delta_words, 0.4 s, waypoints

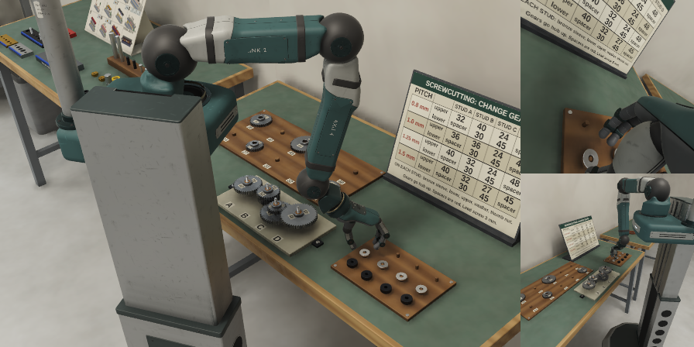R 152 1133 1328, 2 100 0, 100 -2 1, 39, tips 15 20 124, 23 74 125, 6 74 125. Base. Camera 1173, -5 56 83, 100 9 0

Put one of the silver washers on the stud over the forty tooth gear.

R left 1 down 25 tipaway 0 open 1t500499500i500501500m500500500 B500500500
